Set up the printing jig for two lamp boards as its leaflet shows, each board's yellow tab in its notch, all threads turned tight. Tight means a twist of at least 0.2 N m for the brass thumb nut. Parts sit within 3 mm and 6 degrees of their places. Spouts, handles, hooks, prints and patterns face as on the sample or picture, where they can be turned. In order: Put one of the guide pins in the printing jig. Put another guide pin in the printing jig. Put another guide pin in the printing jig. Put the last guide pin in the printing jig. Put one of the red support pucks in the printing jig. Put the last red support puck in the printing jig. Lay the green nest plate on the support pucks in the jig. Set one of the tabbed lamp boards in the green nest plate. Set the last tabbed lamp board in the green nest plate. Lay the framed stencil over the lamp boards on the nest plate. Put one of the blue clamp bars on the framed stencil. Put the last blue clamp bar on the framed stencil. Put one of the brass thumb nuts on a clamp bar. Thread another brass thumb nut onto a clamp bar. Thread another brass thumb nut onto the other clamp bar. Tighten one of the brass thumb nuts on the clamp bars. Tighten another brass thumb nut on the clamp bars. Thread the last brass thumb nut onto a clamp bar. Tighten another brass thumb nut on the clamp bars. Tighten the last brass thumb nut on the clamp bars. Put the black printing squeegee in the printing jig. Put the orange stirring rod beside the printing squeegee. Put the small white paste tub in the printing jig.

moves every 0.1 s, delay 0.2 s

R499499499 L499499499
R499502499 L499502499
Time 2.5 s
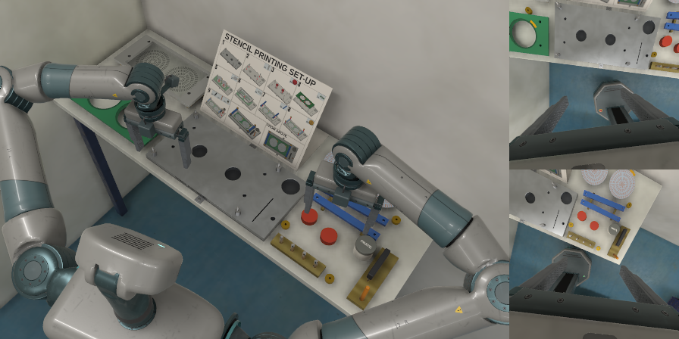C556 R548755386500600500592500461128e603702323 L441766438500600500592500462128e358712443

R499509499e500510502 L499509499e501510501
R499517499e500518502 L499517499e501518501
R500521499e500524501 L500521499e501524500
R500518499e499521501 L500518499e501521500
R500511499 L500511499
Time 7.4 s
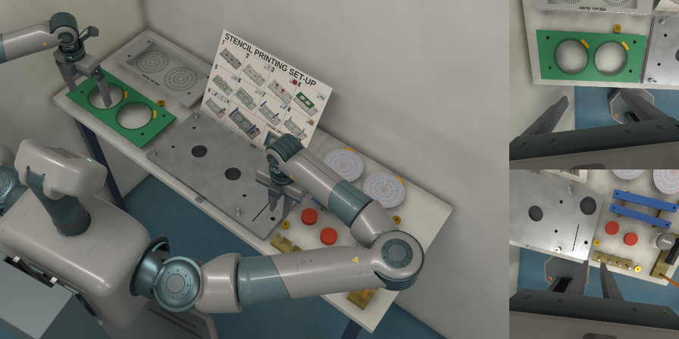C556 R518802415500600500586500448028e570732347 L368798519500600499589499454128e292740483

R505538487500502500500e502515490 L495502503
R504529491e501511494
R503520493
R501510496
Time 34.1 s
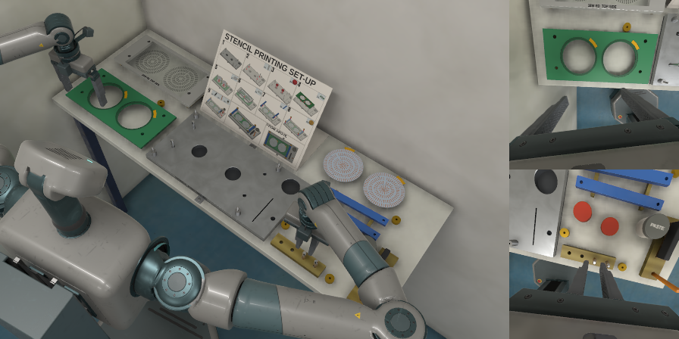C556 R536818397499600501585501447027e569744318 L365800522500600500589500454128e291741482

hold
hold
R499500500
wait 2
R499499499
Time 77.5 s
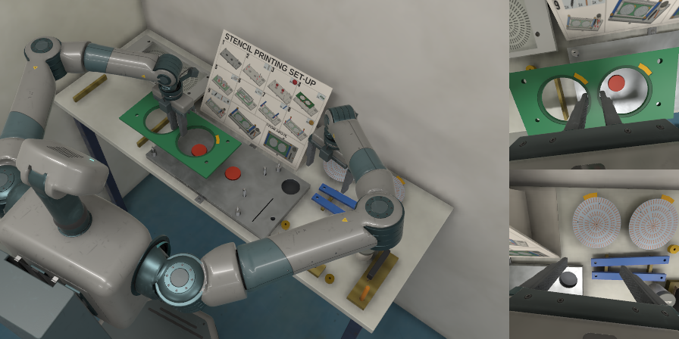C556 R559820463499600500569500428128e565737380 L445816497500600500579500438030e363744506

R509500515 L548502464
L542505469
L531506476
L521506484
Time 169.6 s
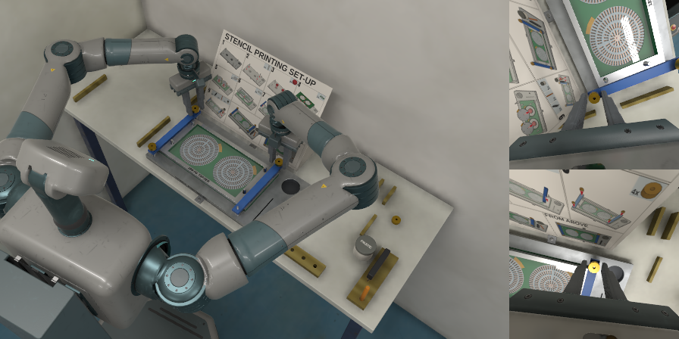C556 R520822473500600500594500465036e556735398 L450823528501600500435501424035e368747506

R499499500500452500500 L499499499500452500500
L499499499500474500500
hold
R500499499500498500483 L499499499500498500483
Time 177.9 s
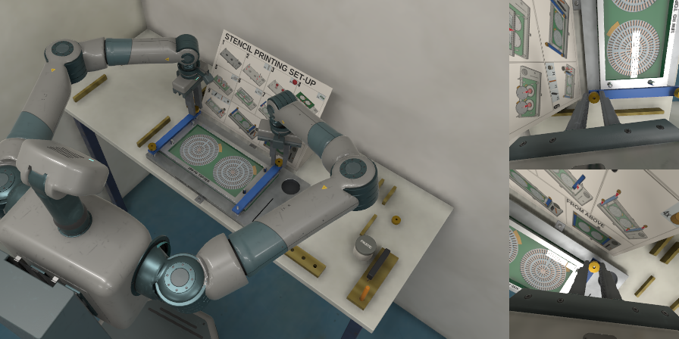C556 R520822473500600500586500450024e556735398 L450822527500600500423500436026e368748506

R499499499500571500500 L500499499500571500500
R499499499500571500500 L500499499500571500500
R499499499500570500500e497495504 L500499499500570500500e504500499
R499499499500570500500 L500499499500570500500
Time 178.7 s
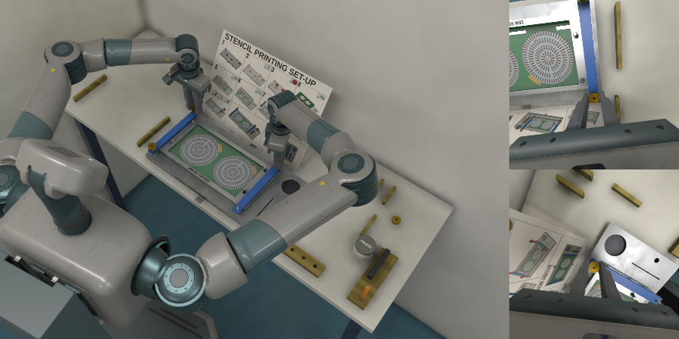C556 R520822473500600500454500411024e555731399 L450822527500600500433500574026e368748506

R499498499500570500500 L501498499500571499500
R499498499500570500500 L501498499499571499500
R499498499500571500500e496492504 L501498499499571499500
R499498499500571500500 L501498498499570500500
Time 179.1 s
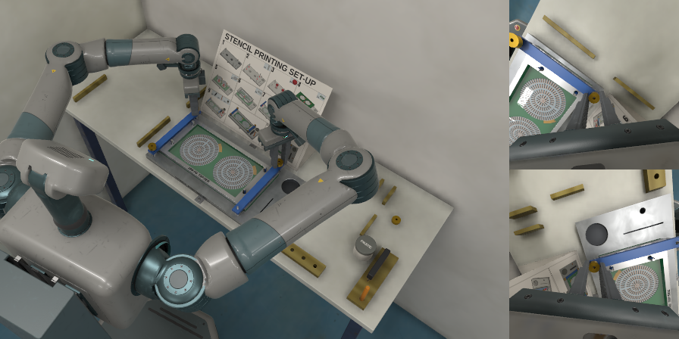C556 R520823473500600500404500473024e554729399 L450822528499600500507500600026e368749506

R499498499500571500500 L501498498500570500500
R499498499500570500500e495493505 L501498498500571500500
R499498499500570500500 L501498498499571500500
R499498499500571500500e493489506 L501498498499571500500
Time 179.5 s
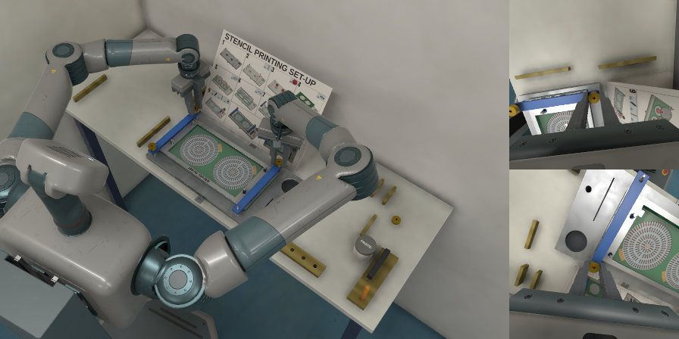C556 R520823473500600500420500560024e553726399 L450822528499600501583501555026e368749506

R499498499500571500500 L501498498499571500500
R499498499500571500500 L500498498499571500500e503500500
R499498499500570500500 L500498498500571500500
R499498499500570500500 L500498498500570500500
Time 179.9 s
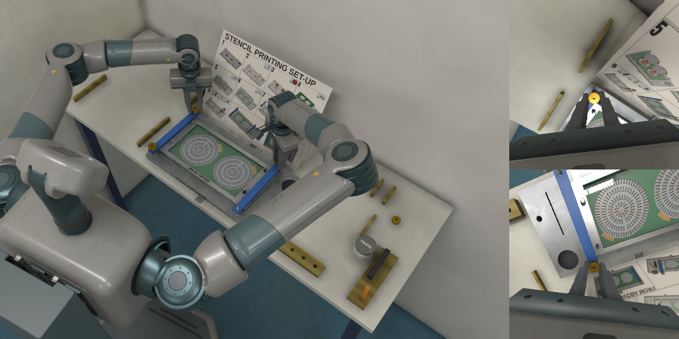C556 R520823473500600500479500598024e552722400 L450822528499600501599501487026e368750506

R499498499500567500512 L500498498500567500510
R499498499500549500500 L500498498500549500500
R499498499500525500500 L499499499500525500500
R499499499500489500500e499503503 L499500499500489500500
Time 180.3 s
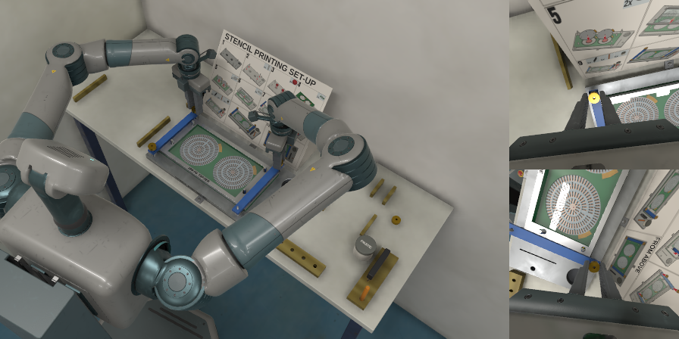C556 R520822473500600501559500581036e550718401 L450822528500600501555501417036e368749506

R500499499500460500500 L500500499500459500500
R500499499500440500500 L500499499500440500500
R500499499500432500500 L500498499500432500500e504499500
R500499499500430500500 L499498499500430500500
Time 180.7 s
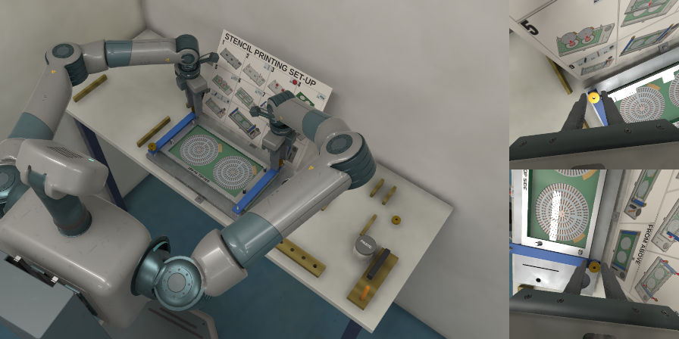C556 R520822473500600500534500594036e551720401 L450822527500600501577501436036e368750506

R499499499500429500500 L499499499500429500500
R499500499500429500500e503513501 L499500499500429500500
R499499499500429500500 L499500499500429500500
R499499499500429500500 L499499499500429500500
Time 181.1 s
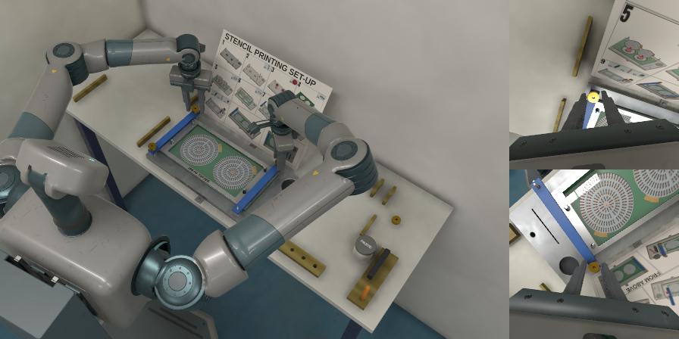C556 R520822473500600500455500589036e552724400 L450822527499600500599501512036e368749506

R499499499500429500500e503510499 L499498499500429500500e502498501
R499499499501430500500 L499499499500429500500
R500499499500430500500 L499499499501429500500
R499499499500429500500e502511501 L499499499501429500500
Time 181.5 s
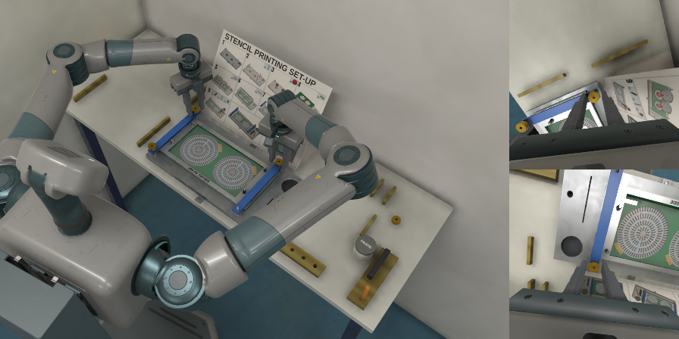C556 R520822473500600500404500528036e554727399 L450822527499600499559501581036e369749506

R499499499500429500500 L500498499501430500500
R499499499500429500500e501508501 L500498499500430500500
R499500499500429500500 L500499499500429499500
R500499500500429500500 L499499499500429499500
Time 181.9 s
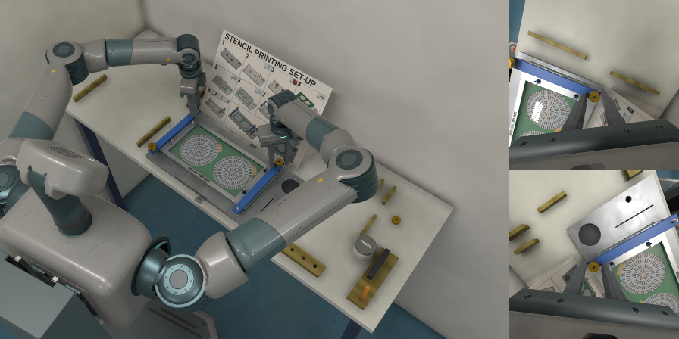C556 R520822473500600500409500458036e555730399 L450822527499600500492500600036e368748506

R500499499500429500500e501508501 L499499499500429500500
R500499499500430500500 L499499499500429500500
R499499499500430500500e500506502 L499499499500429500500e503497500
R499499499500429500500 L499499499500429500500
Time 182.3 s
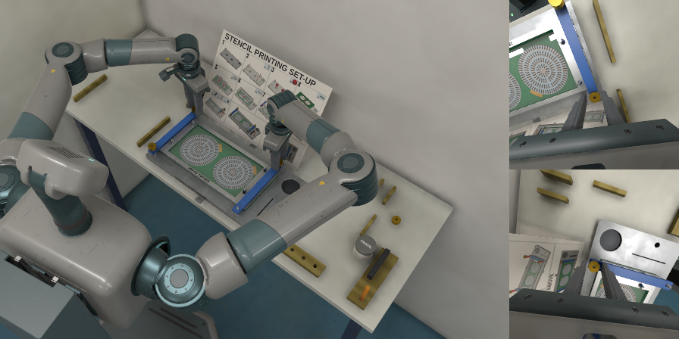C556 R520822473500600500469500405036e555732399 L450822527500600499422501562036e368749506

R499499499500429500500 L499499500500429500500
R499499499500429500500 L499499500500430500500
R499499499500429500500e500507502 L499499500500430500500
R499499499500429500500 L499499499500429500500
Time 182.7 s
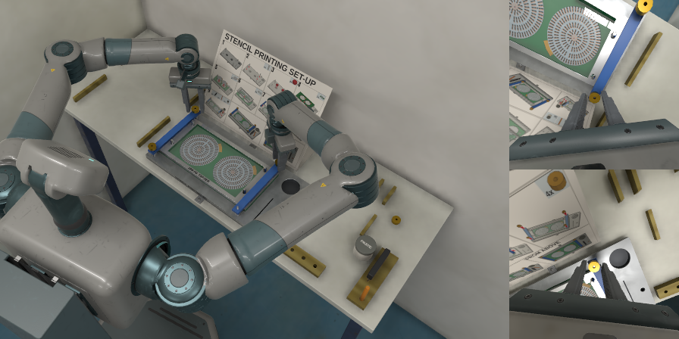C556 R520822473500600500548500412036e556735398 L450822527501600500401501485036e368747506

R499499500500429500500 L499499499500429500500
R500499500500430500500e499505503 L499499499500429500500
R500499499500433499500 L500499499500433500500
R500499499500452499500 L500499499500452500500
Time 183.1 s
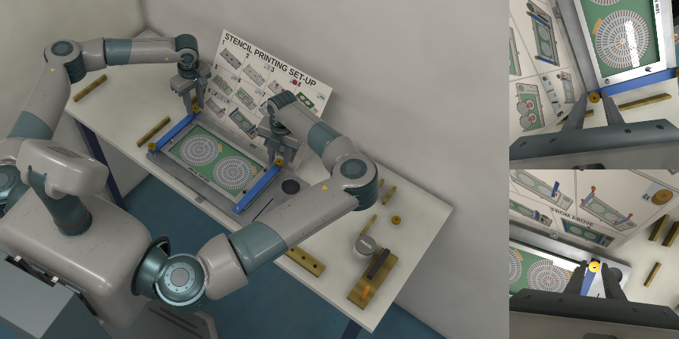C556 R519822473500600500597500475036e556736398 L450822528501600500443501418036e367747506

R499499499 L500499499500474500500
R499499499500490500500 L499499499
R499499500500497500482 L499499499500497500483
hold
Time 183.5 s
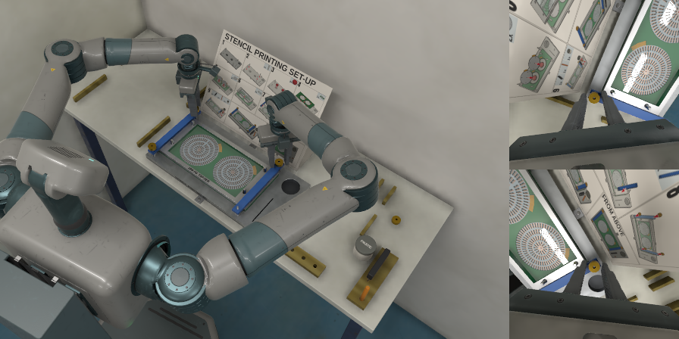C556 R520822473501600500597499526036e556737398 L451822528501600501491501400036e368747506

hold
R499499499
L499499499500501500493
L499499499500501500504
hold
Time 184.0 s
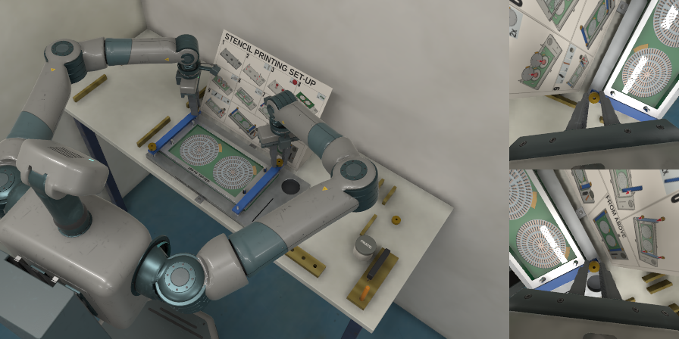C556 R520822473500600500596500527024e556737398 L451822528501600501492501400025e368747506

hold
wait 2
R499499499500523500500 L499499499500522500500
R499499499500546500500e498498503 L499499499500545500500
R499499499500563500500 L499499499500563500500
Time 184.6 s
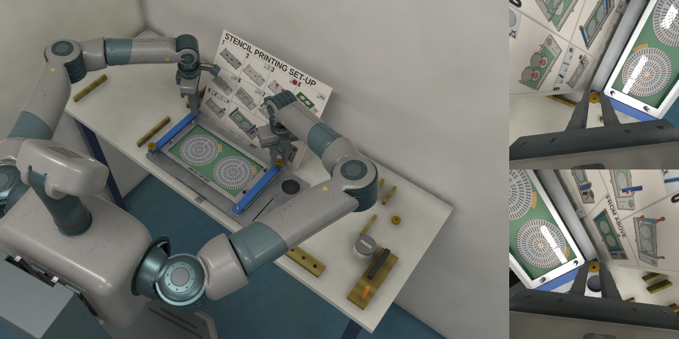C556 R520822473500600500596500526024e556737398 L451822528501600501491501400025e368747506

R499499499500568500500 L499499499500568500500
R499499499500570500500e497496504 L499499499500570500500
R499499499500571500500 L499499500500570500500
R499499499500571500500 L500499500500571500500e503500499
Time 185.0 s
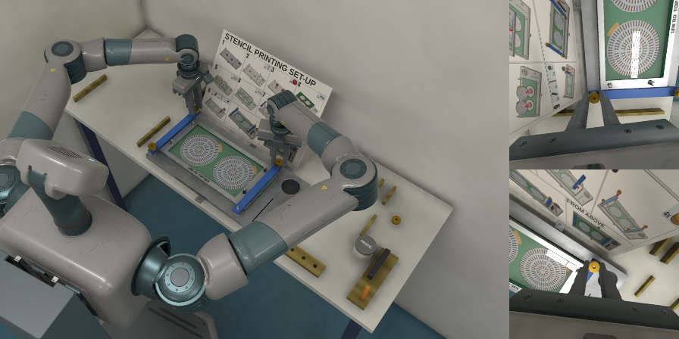C556 R520822473500600500587499450024e556735398 L450822527501600500423500436025e368748506

R499498499500571500500 L500499500500571500500
R499498499500570500500e497493503 L500499500501571500500
R499498499500570500500 L500499499500570499500
R498498499500571500500 L500499499500570499504
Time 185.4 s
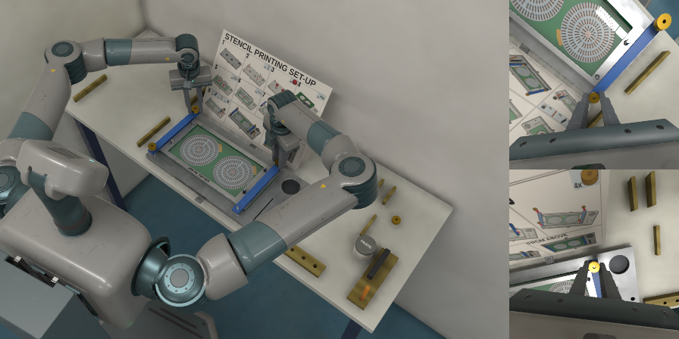C556 R520822473500600499532499405024e556734398 L450822527500600499400500502024e368748506

R498498499500571500500 L501499499500571499500
R498498499500571500500 L501499499500571499500
R498498499500570500500e496492504 L501499499500571499500
R498498499500571500500 L501499499500571499500
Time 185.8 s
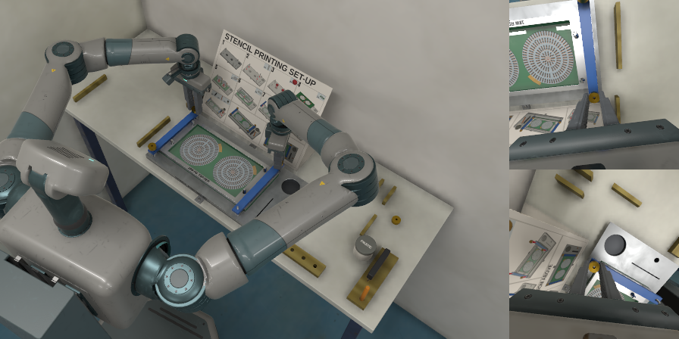C556 R520822473500600500445499417024e555732399 L450822527499600500441500580024e368748506

R498498499500571500500 L501498499499571499500
R498498499500571500500 L501498499499571500500
R499498499500570500500 L501498499499571500500
R499498499500570500500e495492505 L501498498500571500500
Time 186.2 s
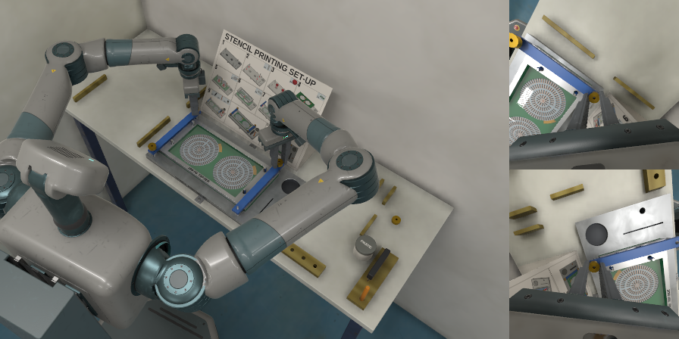C556 R520822473499600500404499473024e554729399 L450822528499600500508500600024e368749506

R499498499500571500500 L501498498499571499500
R499498499500571500500 L501498498499571500500
R499498499500571500500 L501498498499570500500e504500500
R499498499500570500500 L501498498500570500500
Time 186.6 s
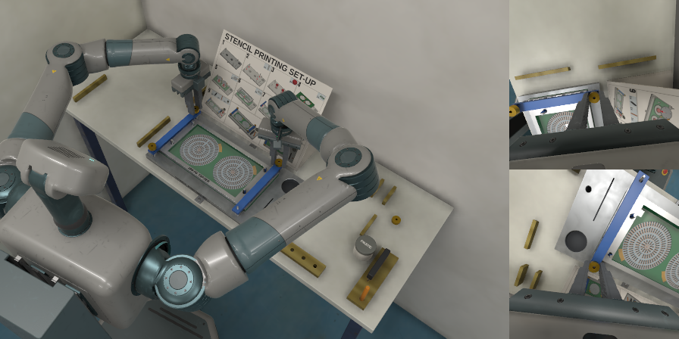C556 R520823473499600500414499552024e553726399 L450822528499600500578501563024e368749506

R499498499500571500500e493490507 L501498498500571500500
R499498499500571500500 L500498498500571500500
R499498499500571500500 L500498498500571500500
R499498499500570500500 L500498498500571500500
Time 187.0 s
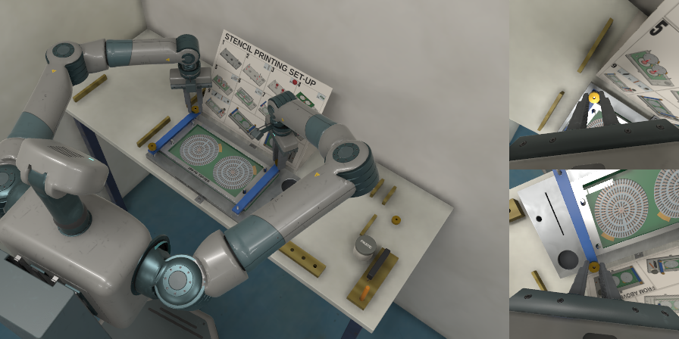C556 R520823473500600501479499598024e552722400 L450822528499600501599501486024e368749506

R499498499500567500512e492490507 L500498498500567500512
R499498499500549500500 L500498498500549500500
R499498499500525500500 L500499499500525500500
R500500499500489500500 L499500499500489500500
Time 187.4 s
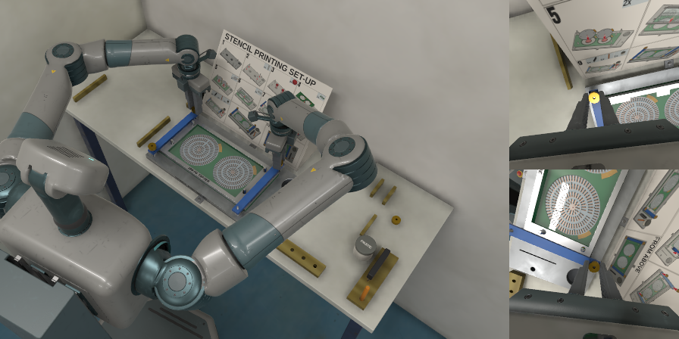C556 R520822473500600501560499580036e550718401 L450822527500600501555501416036e368749506

R500500499500459500500 L500500499500459500500
R500500499500440500500 L499499499500440500500e504499500
R500499499500432500500 L499499499500432500500
R500498499500430500500e503512501 L499498499500430500500
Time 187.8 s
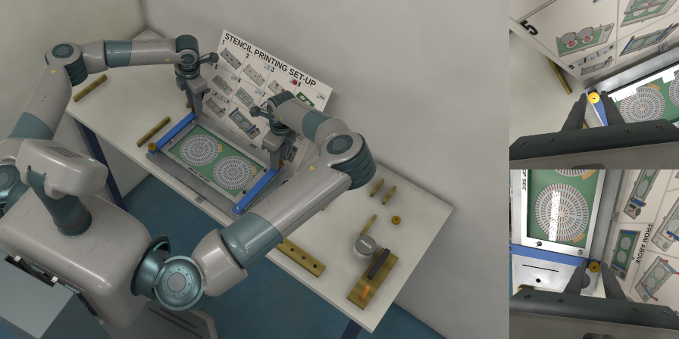C556 R520822473500600501543499590036e551720401 L450822527500600501570501429036e368750506

R499499499500429500500 L499499499500429500500
R499499499500429500500 L499499499500429500500
R499499499500429500500 L499499499500429500500
R499499499500430500500 L499499499500429500500e503499500
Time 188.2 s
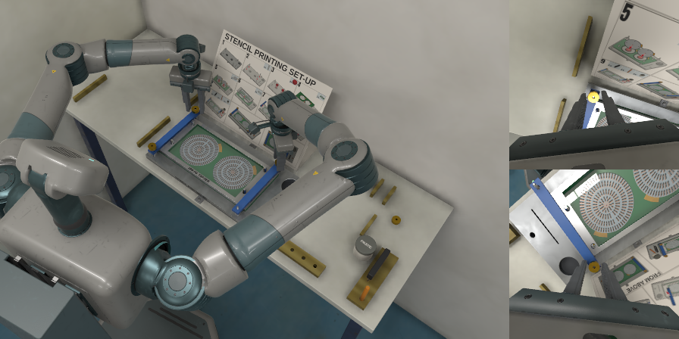C556 R520822473500600500455500589036e553724400 L450822527499600500599501512036e368749506

R499499499500430500500 L500499499500429499500
R499499499500429500500 L500499499500429499500
R499499499500429500500e501509501 L499499499500430500500
R499499499500429500500 L499499499500430500500
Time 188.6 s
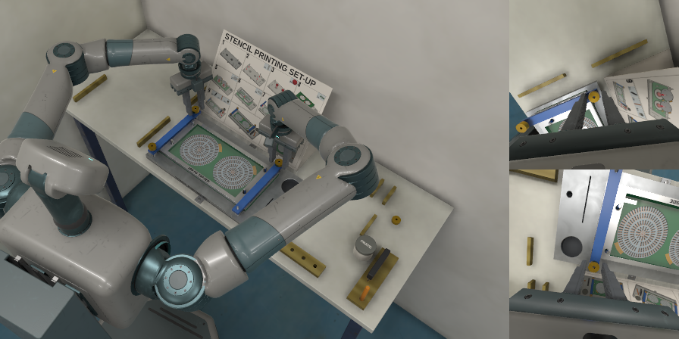C556 R520822473500600500408500538036e554728399 L451822527499600500567501574036e368749506

R499499500500429500500e500507502 L499499499500429500500e503499500
R499499499500429500500 L499499499500429500500
R500499499500429500500 L499499499500429500500
R500499499500429500500 L499499499500429500500
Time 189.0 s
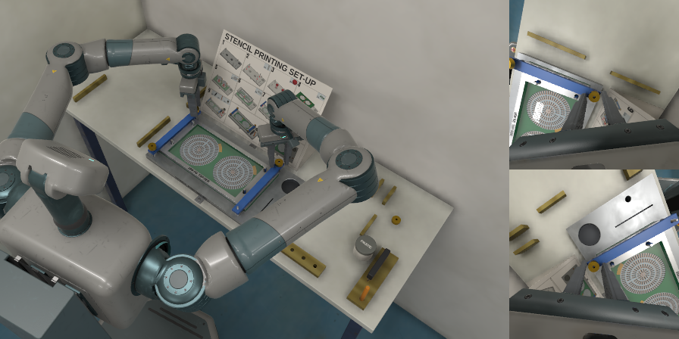C556 R520822473500600499409500458036e554730399 L450822527500600499492501600036e368748506

R500499499500430500500e501508501 L500499499501429500500
R499499499500430500500 L500499499501429500500
R499499499500429500500 L500498499500430500500
R499499499500429500500e501507500 L499498500500430500500
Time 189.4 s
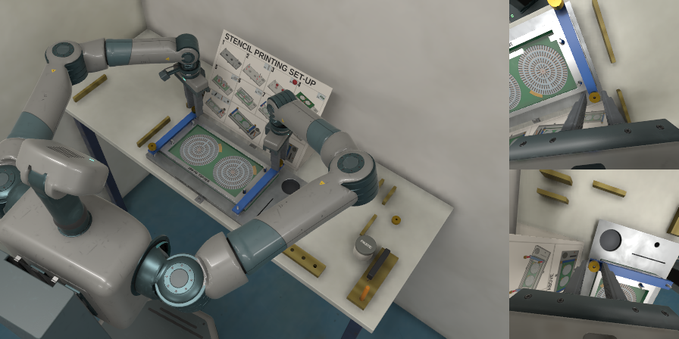C556 R520822473500600500468500405036e555732399 L450822527500600499422500562036e368748506

R500499499500429500500 L499499500500429500500
R500499499500429500500e500505501 L499499500500429500500e503498500
R499499499500429500500 L499499499500429500500
R499499499500429500500 L499499499500429500500
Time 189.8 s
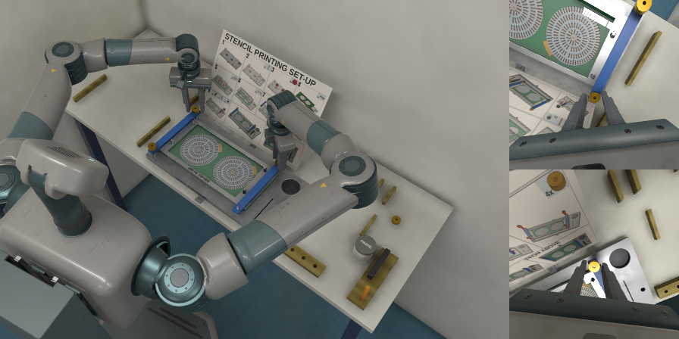C556 R520822473500600500547500412036e556734398 L450822528500600500401500486036e368748506

R499499500500430500500 L499499499500429500500
R499499500500430500500e499505503 L499499499500429500500
R500499500500433499500 L499499499500433500500
R499499499500452499500 L499499499500452500500
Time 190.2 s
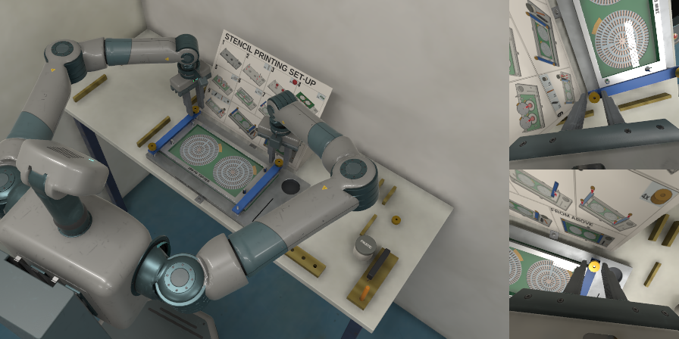C556 R520822473500600500599500484036e556736398 L450822528501600500451500413036e368747506

R499499499500473500500 L499499499500474500500
hold
R500499499500498500482 L500499499500498500482
hold
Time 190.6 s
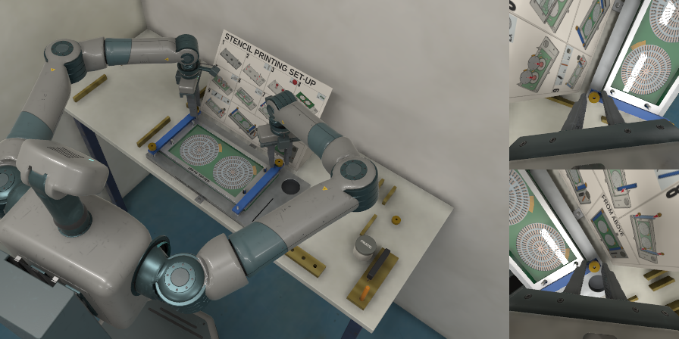C556 R520822473500600500596500526036e556737398 L450822528501600500491500400036e368747506

L499499499500500500500
R499499499
hold
hold
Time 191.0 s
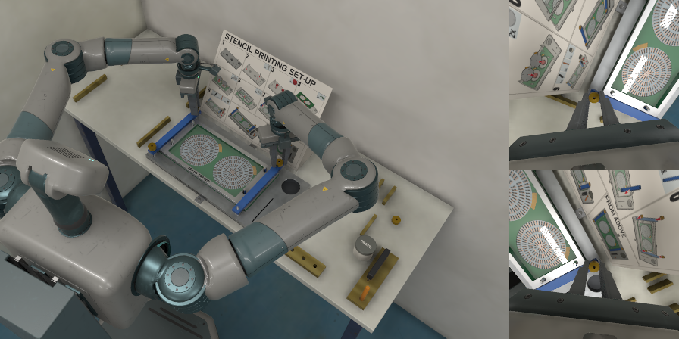C556 R520822473500600500597500526025e556737398 L450822528500600500491500400024e368747506

R499499499500522500490 L499499499500522500490
R499499499500544500500 L499499499500544500500
R499499499500560500500e497498505 L499499499500561500500
R499499499500566500500 L499499499500566500500
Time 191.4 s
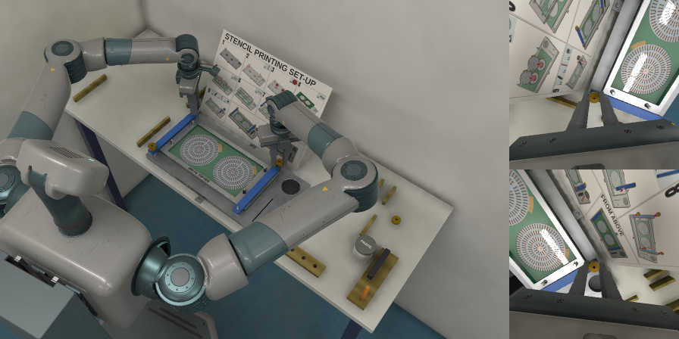C556 R520822473500600500600500497024e556737398 L450822527500600500463500407024e368747506

R499499499500568500500 L500499499500568500500
R499499499500568500500e497495504 L500499499500568500500
R499499499500568500500 L500499499500568500500
R499499499500568500500 L500499500500568500500
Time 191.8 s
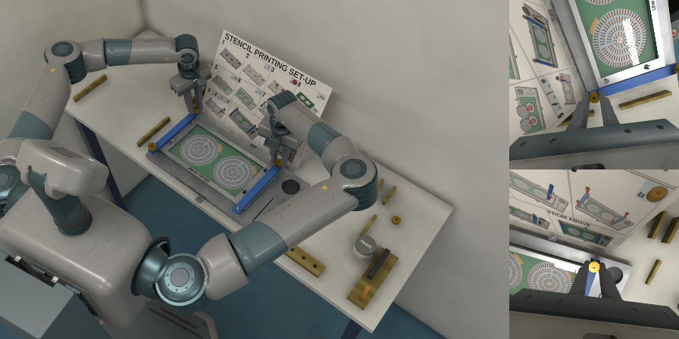C556 R520822473500600500570500428024e556735398 L450822527500600500409500459024e368748506

R499499499500569500500 L500499500500568500500
R499499499500569500500e497494503 L500499500500569500500e504500499
R499499499500568500500 L500499500500569500500
R499499499500568500500 L501499500500569499500
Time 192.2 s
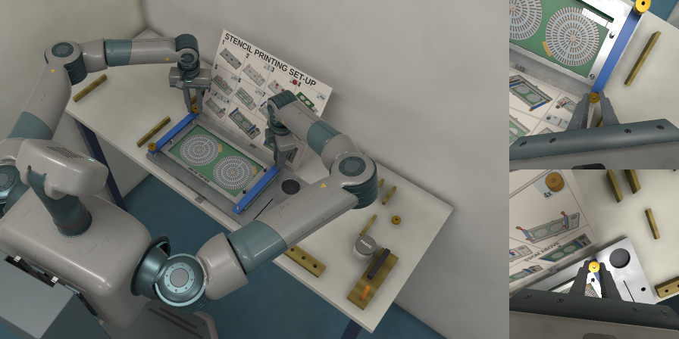C556 R520822473500600500508500400024e556734398 L450822527500600499404500527024e368748506

R499498499500568500500 L501499499500568499500
R499498499500569500500e497494503 L501499499500568499500
R499498499500569500500 L501499499500568499500
R499498499500566500500 L501499499500566499500
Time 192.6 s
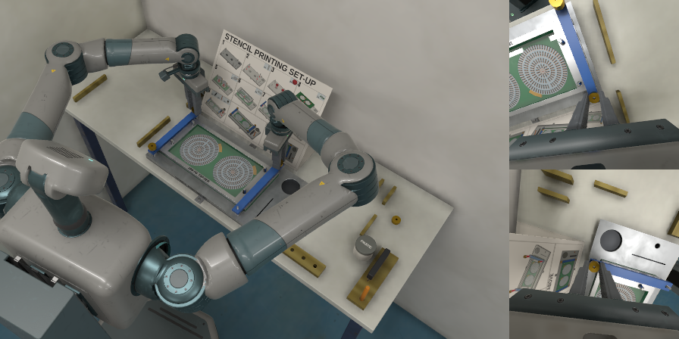C556 R520822473500600500428500431024e555731399 L450822527499600499460500592024e368748506

R499498499500555500500 L501499499500555499500
R499498499500542500500 L501499499500542499500
R499498499500532500500e497497504 L501499499500532499500
R499498499500527500500 L501499498500528500500
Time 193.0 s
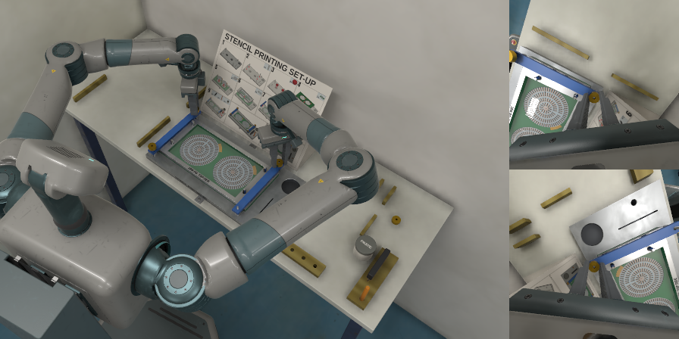C556 R520822473500600500402500481024e555730399 L450822528499600500515500599024e368749506

R499498499500526500500 L501499498500527500500
R499498499500526500500 L501499498499526500500
R499498499500526500500 L501499498499526500500
R499498499500526500500 L501499498499526500500
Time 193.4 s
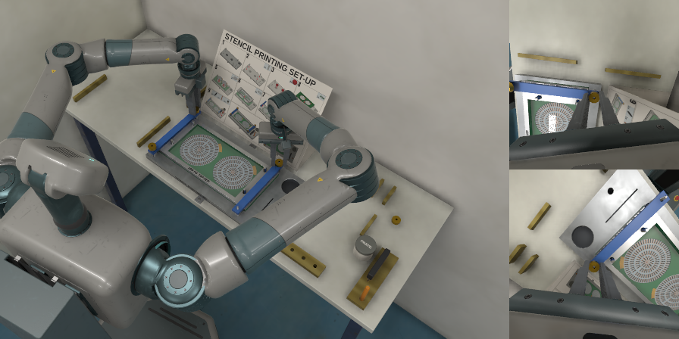C556 R520823473500600500401500515024e554728399 L450822528499600500549500587024e368749506

R499498499500526500500e496496505 L501499498500526499500
R499498499500526500500 L501499498500525499500
R499499499500497500500 L499499499500497500500
hold
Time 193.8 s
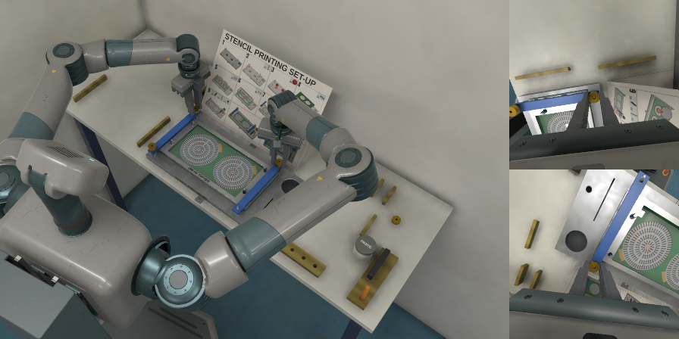C556 R520822473500600500408500539024e554727399 L450822528499600500569500573024e368749506

hold
hold
hold
R500499499500501500500 L499499499500506500500
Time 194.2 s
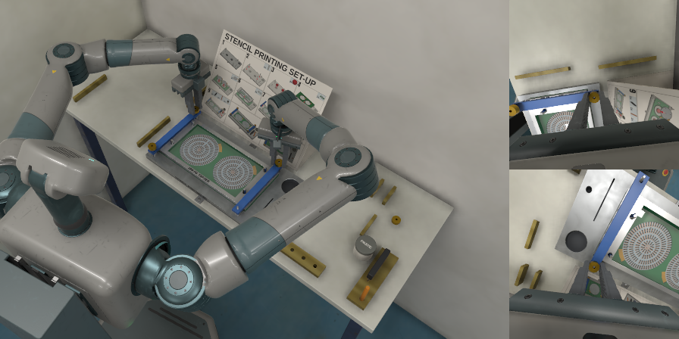C556 R520822473500600500405500532024e554727399 L450822528499600500562501578024e368749506

R500499499500504500500 L499499499500513500500
R500499499500506500500 L499499499500518500500
R499499499500507500500 L499499499500518500500
L499499499500513500500
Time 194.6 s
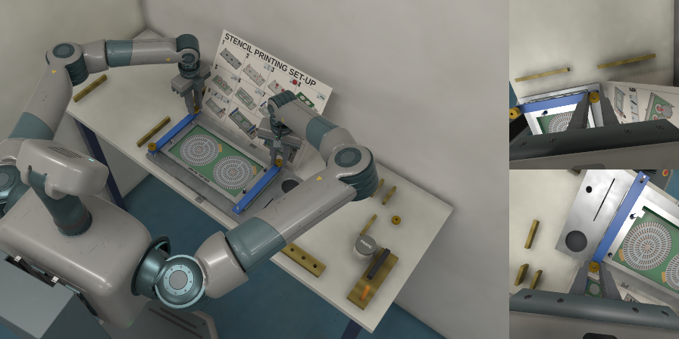C556 R520822473500600500406500535024e554727399 L450822528499600500571501570024e368749506

hold
hold
hold
hold
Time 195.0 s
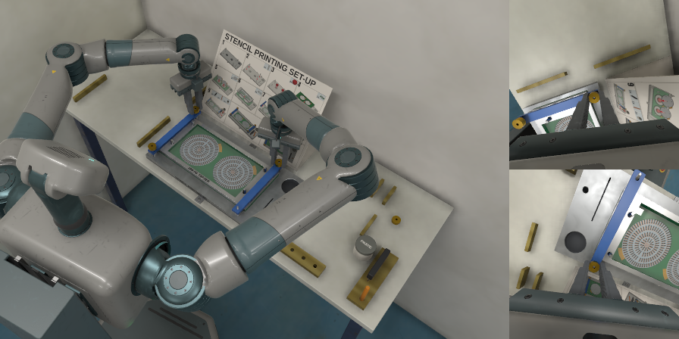C556 R520822473500600500407500537024e554727399 L450822528499600500576501564024e368750506

R499499499500502500517 L499499499500502500517
hold
hold
hold
R500496499 L499497498500498500500
